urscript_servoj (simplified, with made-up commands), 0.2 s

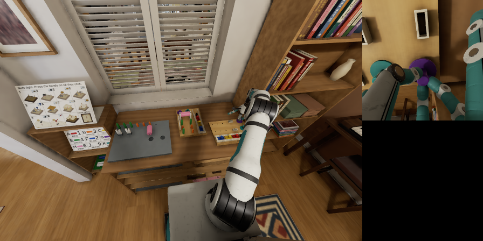R joints 36 61 56 0 62 24, 634 -419 68, 1 -1 -100, 50 -87 1, 13, tips 0 -13 147, 98 -32 141, 8 12 147, -8 12 146, -89 -29 145. Torso joints 644. Base. Head -8 48. Camera 21 173 814, 66 -9 -74, -14 -99 0
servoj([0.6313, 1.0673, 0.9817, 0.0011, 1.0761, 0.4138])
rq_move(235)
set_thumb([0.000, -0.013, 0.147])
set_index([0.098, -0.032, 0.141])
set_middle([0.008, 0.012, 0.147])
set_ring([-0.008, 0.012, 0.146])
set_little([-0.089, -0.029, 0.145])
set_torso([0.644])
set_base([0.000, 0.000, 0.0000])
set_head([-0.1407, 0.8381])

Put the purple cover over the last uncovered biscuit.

servoj([0.6327, 1.0858, 0.9750, 0.0060, 1.0663, 0.4090])
rq_move(255)
set_thumb([0.001, 0.007, 0.134])
set_index([0.100, -0.033, 0.140])
set_middle([-0.004, -0.006, 0.134])
set_ring([0.002, -0.002, 0.136])
set_little([-0.090, -0.029, 0.145])
set_base([0.000, 0.000, 0.0001])
